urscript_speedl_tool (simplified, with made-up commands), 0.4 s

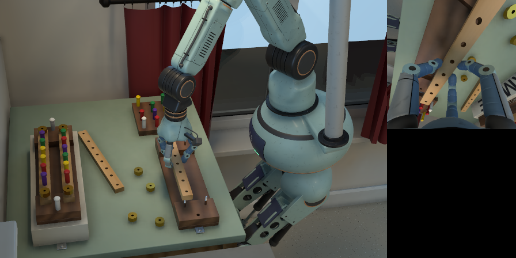R 1 1063 1311, 0 100 0, -98 0 -22, 30, tips 0 -28 147, 17 11 145, -16 12 145. Base. Camera 1155, 3 59 81, 100 -5 0

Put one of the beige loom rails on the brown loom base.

speedl(in_tool([0.001, 0.003, 0.016, 0.02, 0.00, 0.00]), a=5)
rq_move(228)
set_thumb([0.000, 0.000, 0.000])
set_index([0.000, 0.000, 0.000])
set_middle([0.000, 0.000, 0.000])
set_base([0.000, 0.000, 0.000])
